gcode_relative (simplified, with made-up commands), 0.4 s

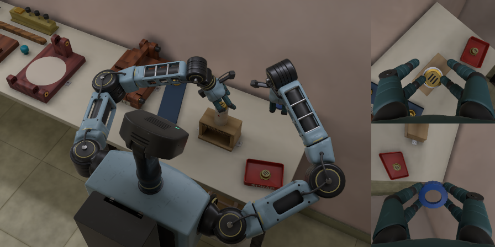R 525 -203 333, 40 0 -92, 90 21 39, 36, tips 18 -26 131, 19 26 131, -19 28 131, -19 -28 131. L 535 -11 209, 33 -37 -87, -74 -67 0, 51, tips 19 34 131, 19 -34 131, -19 -22 128, -19 22 128. Base. Camera -400 -366 1399, 53 29 -80, 47 -88 -1

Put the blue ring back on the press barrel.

T1 G91 G1 X0.3 Y41.6 Z-18.0 A-2.6 B5.1 C6.8 S21.0
T2 G91 G1 X0.1 Y0.7 Z-0.1 A0.0 B0.0 C0.0 S51.9
T2 M100 (middle) 0.0 -10.6 3.7
T2 M100 (ring) 0.0 10.5 3.7
